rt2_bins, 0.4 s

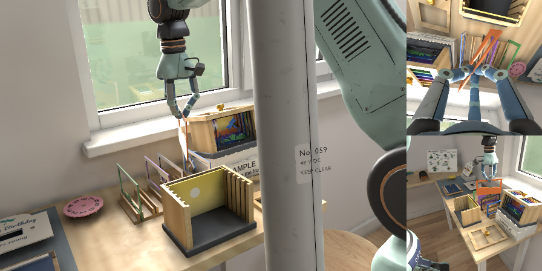R 478 226 244, 1 -2 -100, 3 100 -2, 0, tips 0 -9 146, 6 5 145, -6 5 145. Base. Camera -314 333 461, 92 -19 -33, -22 -97 -6

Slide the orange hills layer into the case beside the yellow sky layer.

0 88 123 127 127 128 25 251 128 128 128 128 128 128 128 128 128 128 128 128
